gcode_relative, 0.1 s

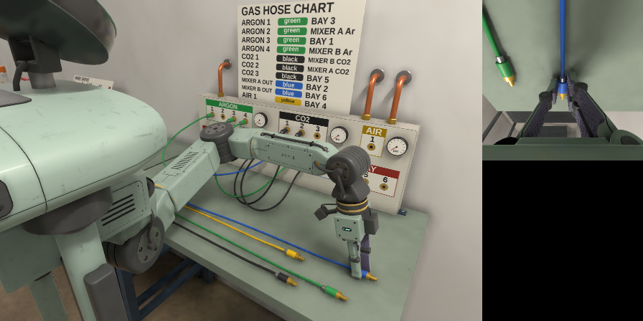R 561 -359 22, 0 -23 -97, 100 1 0, 15. Base. Camera -8 -458 519, 73 55 -41, 60 -80 -1

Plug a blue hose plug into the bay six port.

G91 G1 X3.1 Y1.1 Z16.4 A0.0 B0.0 C2.0 S0.0
